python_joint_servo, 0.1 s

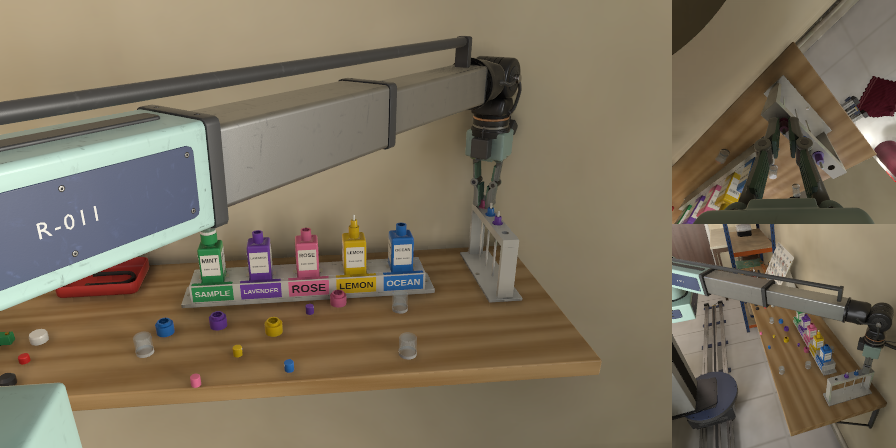R joints 42 88 261 261 0 -88 -2, 780 -658 136, 0 0 -100, -64 -77 0, 11. Torso joints 702. Camera -198 -315 530, 91 -5 -40, -7 -100 -3
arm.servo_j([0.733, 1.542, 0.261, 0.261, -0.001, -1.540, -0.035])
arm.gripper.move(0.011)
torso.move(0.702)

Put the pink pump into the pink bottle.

arm.gripper.move(0.000)
